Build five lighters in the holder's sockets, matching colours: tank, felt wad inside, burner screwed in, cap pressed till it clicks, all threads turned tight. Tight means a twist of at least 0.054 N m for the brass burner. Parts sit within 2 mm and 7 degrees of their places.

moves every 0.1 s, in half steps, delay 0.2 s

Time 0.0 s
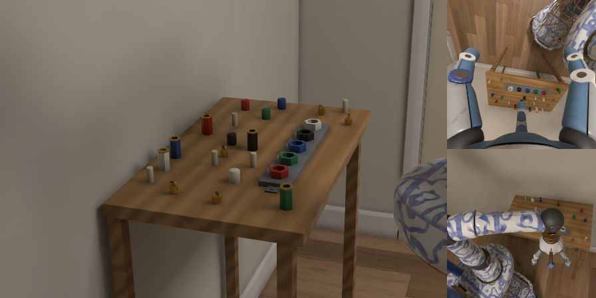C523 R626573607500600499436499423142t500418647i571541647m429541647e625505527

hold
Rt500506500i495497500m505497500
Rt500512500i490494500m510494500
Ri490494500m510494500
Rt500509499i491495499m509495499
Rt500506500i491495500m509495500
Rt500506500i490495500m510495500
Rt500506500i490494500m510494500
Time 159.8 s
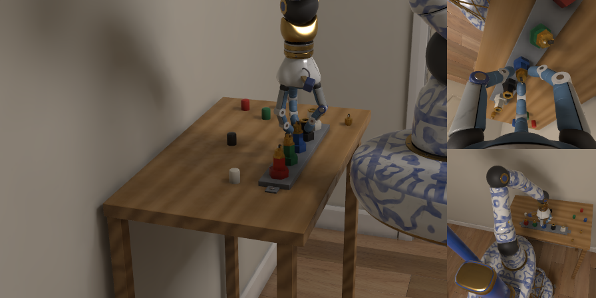C523 R536639611500600500404500528028t500478646i519511647m481511647e560514564

R500500500500462500500
hold
hold
hold
R500496500t500505500i495497500m505497500
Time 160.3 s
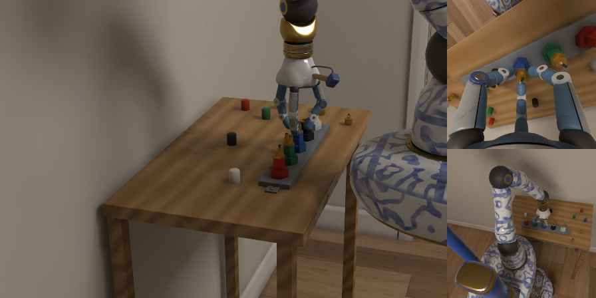C523 R536639611500600500403500476028t500478646i519511647m481511647e562513567

R500494502t500510500i490495500m510495500
R500494502500502500500i493496500m507496500
R500498500500504500500t500505498i493496497m507496497
R500500498500512500500t500510495i485491491m514492491
R500500500500524500500t500516490i477487484m522487484
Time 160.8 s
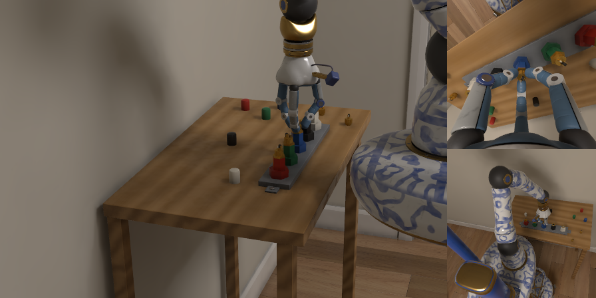C523 R536638611500600500403500477014t500485647i513508647m487508647e562513567

R500498500500548500500t500517490i477487484m522487484
R500498500500570500500t500514493i481490488m518490489
R500500500500590500500t500515492i479489486m520489487
R500500500500602500500t500516491i478488485m520488486e474512473
R500500500500608500500m520487486
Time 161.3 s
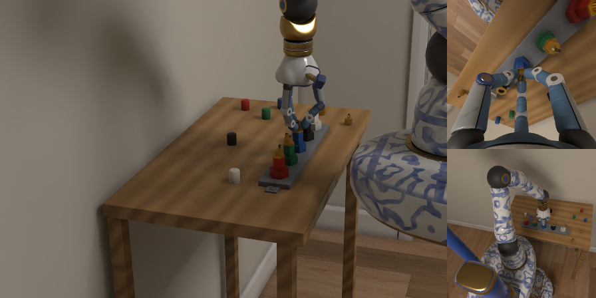C523 R536638611500600500402500521010t500487645i512506646m489507645e561514565

R500500500500610500500
R502500500500610502500e472518468
R500500500500608502500
R500500498500608500500
R500500500500608500500
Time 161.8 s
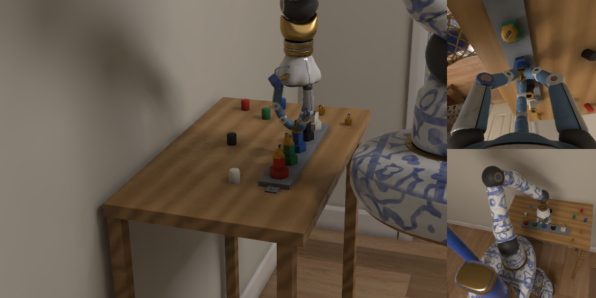C523 R536638611500600500469500595010t500487645i512506646m489507645e553518557

R500500500500608500500e464532464
R500500500500608500500
R500500500500610500500
R502500500500608500500i477489485
R500500500500608500500e466540468
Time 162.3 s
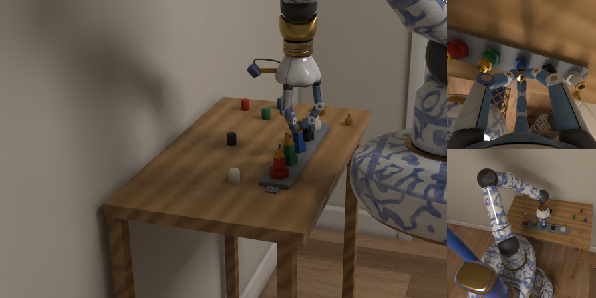C523 R536638611500600500566500575010t500487645i512506646m489507645e544526548

R500500500500610500500
R500502500500608500500
R500502500500608500500e472542476
R500500498500608500500
R500500498500608500500
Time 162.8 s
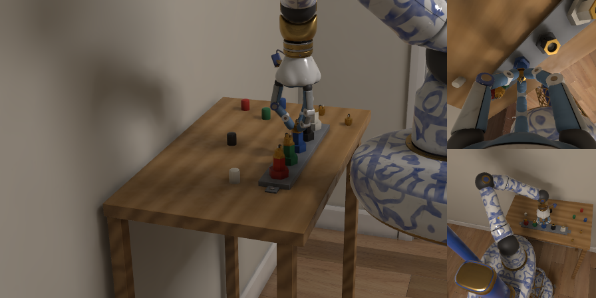C523 R536639611500600500598500480010t500487645i512506646m489507645e536536540

R502500500500610502500i477490485m519486487e477542483
R500500500500604502500
R500500500500572500500
R500500500500540500500
R500500500500516500500t500514492i480491487m517488488
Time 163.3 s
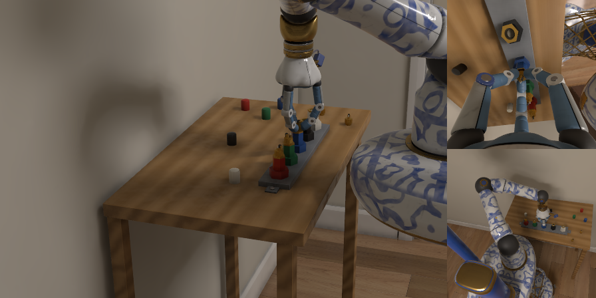C523 R536639611500600500544500410010t500487645i511506646m489506645e529547535

Rt500511495i484493491m513490492
hold
R500498500500500500500i484493490
Rt500512494
Rt500510495i486494492m511492493
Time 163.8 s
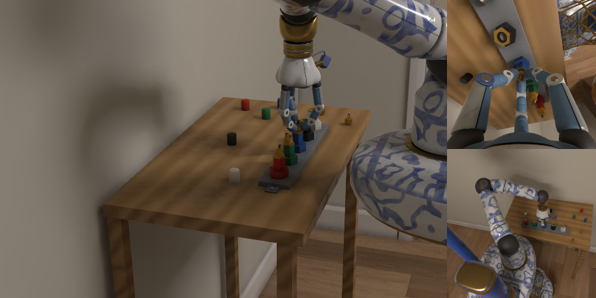C523 R536639611500600500527500404011t500486646i511506646m489506646e529549534

Rt500504498i494498497m505497497
R500500500t500499500i501500500m499500500
R500500500500484500500t500499500i501501500m499500500
R500500500500460500500t500498500i501501500m499501500
R500498500500430500500t500498500i501501500m498501500e511480509
R502498500500406498500t500495500i504502500m496503500
R502500500500394498500t500495500i506503500m495503500
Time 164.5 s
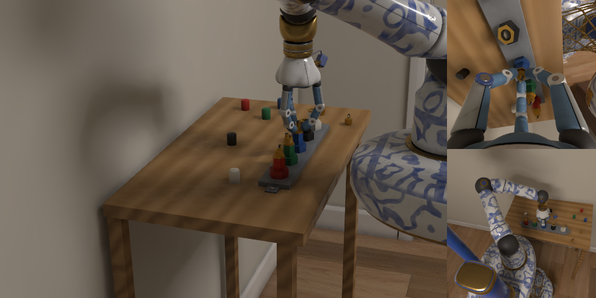C523 R536639611500600500540500408015t500484646i513508646m487507646e530547535

R500500500500392500500i505503500e523460519
R500498502500392500500m497502500
R500498500500392500500
R500500500500390500500e525462523
R500500500500390500500
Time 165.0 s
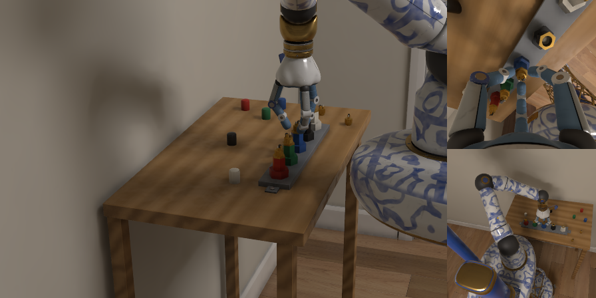C523 R536638611500600500598500482027t500479646i519511646m482510646e535537539

R500500500500390500500
R500498502500392500500
R500498502500392500500e530468528
R500500500502390500500
R500500500502392500500
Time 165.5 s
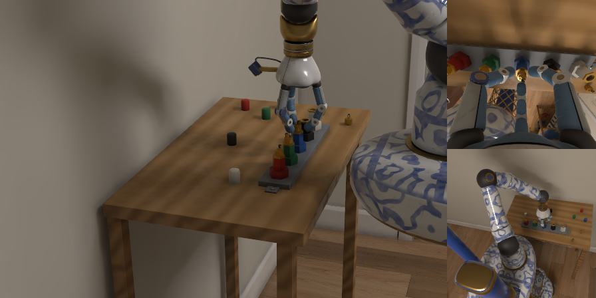C523 R536639611500600500565500576028t500478646i519511646m481511646e544526547

R500498500500392498500
R500498500500392498500
R500500500500392500500e528480530
R502500500500392500500
R500500500500392500500
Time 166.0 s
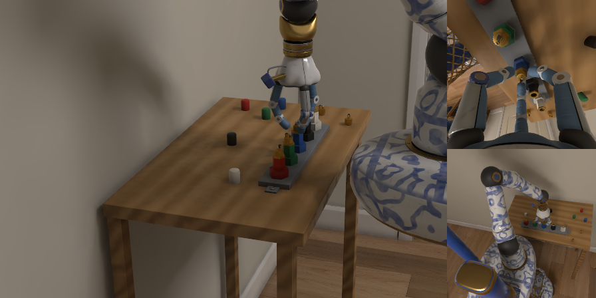C523 R536639611500600500466500594028t500478646i519511646m481511646e553518556

R500498500500392498500
R500498502500392498500
R500500500500396500500e517492521
R500500500500408500500
R500500500500440500500
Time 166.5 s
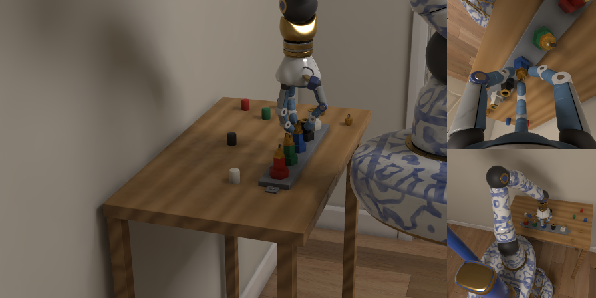C523 R536638611500600500402500518028t500478646i519511646m481511646e560514564

R500500500500478500500
R500500500500496500500
hold
hold
Ri499499500m501500500
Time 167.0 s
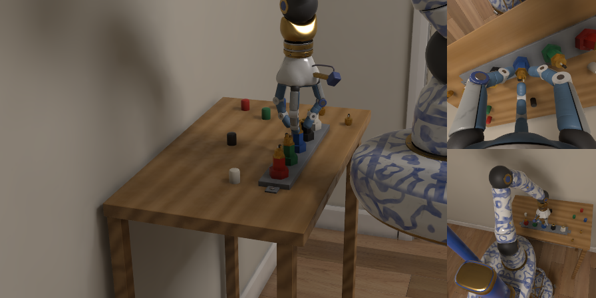C523 R536639611500600500404500471028t500478646i519511646m481511646e562513567

R502498500500502500500t500506500i494497500m506497500
Rt500511500i490494500m510495500
R500500500500504500500t500504500i497498500m503498500
R500500500500512500500t500505498i492495496m507496496
R500500500500524500500t500510494i485491491m515491491
R500500500500546500500t500518491i477487485m523487485
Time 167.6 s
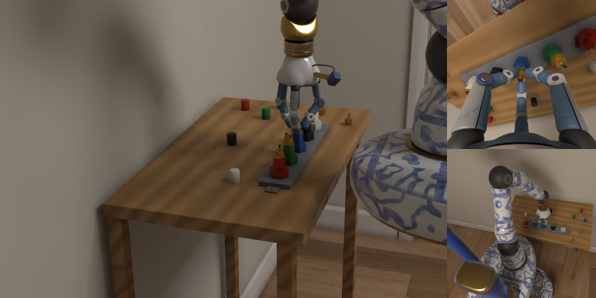C523 R536638611500600500404500473014t500486646i513508647m487508647e562513567

R500500500500570500500t500517491
R500500500500590500500e479510477
R500500500500602500500m520488486
R500498500500608500500
R500498500500608502500e474516470
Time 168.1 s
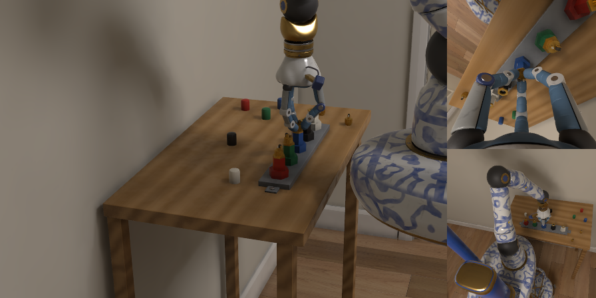C523 R536639611500600500404500527010t500487645i512506645m489507645e559514563

R500500500500608502500
R500500498500608500500
R500500500500608500500
R500500500500608500500e464528466
R500500500500610502500
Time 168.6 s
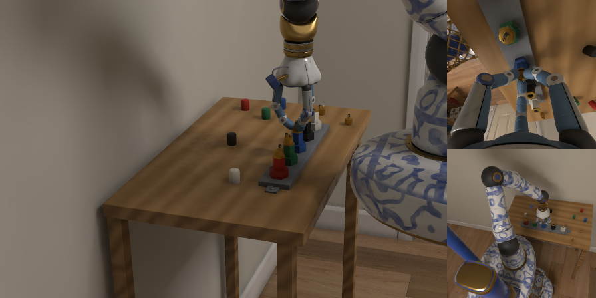C523 R536638611500600500474500597010t500487645i512506645m489507645e552519555

R500500500500608502500e466534466
R502500500500608500500
R500500500500608500500
R500500500500608500500
R500500500500608500500e468542472
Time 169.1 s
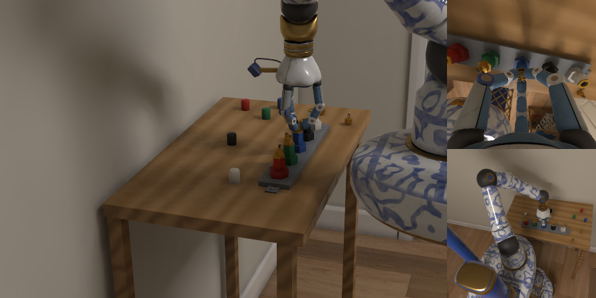C523 R536638611500600500571500571010t500487645i512506645m489507645e542528546

R500502500500610500500
R500502500500608500500
R500500500500610500500e475542477
R500500498500608500500
R502500498500608500500
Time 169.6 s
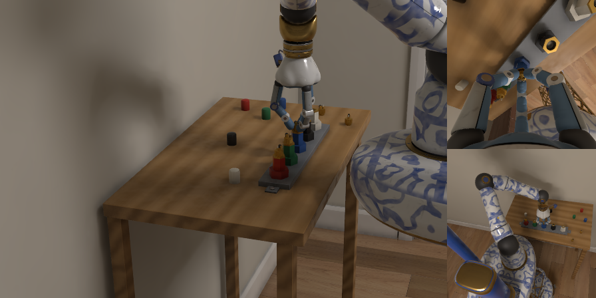C523 R536639611500600500597500475010t500487645i512506645m489507645e534538539

R502500500500604502500e481538485
R500500500500578500500i478489486m519487487
R500500500500548500500
R500500500500524500500
hold
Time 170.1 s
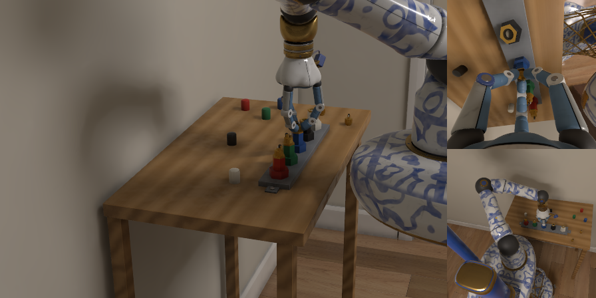C523 R536639611500600500537500407010t500487645i512506645m489507645e529549535

hold
Rt500514492i481491488m517489489
R500500500500496500500t500506497i492496496m508495496
R500500500500478500500t500499500i501500500m499500500
R500498500500454500500t500499500i501500500
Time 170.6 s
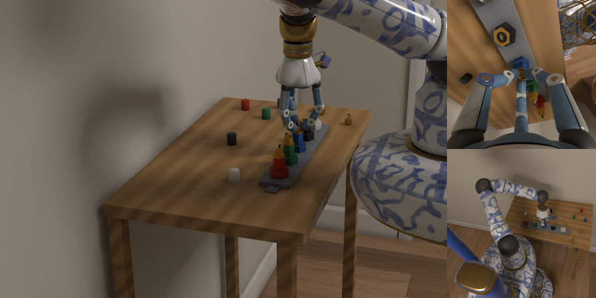C523 R536639611500600500527500404010t500487645i511506645m489506645e529549534

R500498500500426500500t500498500i501501500m499501500e511476509
R502500500500402500500t500498500i502501500m499501500
R502500500500392500500t500496500i504502500m497503500
R500500500500390500500t500495500i506503500m496503500e521462517
R500498502500392500500m496503500
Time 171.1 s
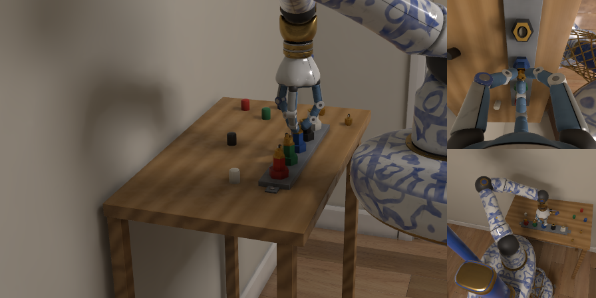C523 R536639611500600500573500431016t500484646i513508646m486507646e531544536

R500498502500392500500t500497501m497502501
R500500500500392500500
R500500500502390500500e529466520
R500498500502392500500
R500498500500392498500m499500500
